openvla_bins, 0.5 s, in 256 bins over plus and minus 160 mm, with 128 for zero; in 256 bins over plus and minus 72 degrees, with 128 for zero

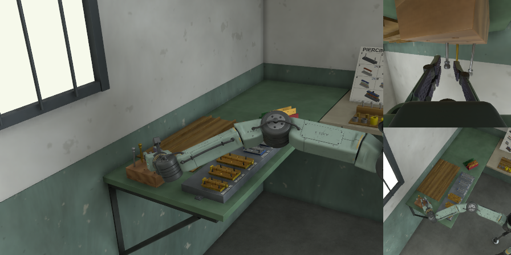R -151 100 1547, -33 -13 94, -93 19 -30, 28. Base. Camera 768, -6 -92 -38

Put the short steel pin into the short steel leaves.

128 128 128 127 128 128 15 128 128 128
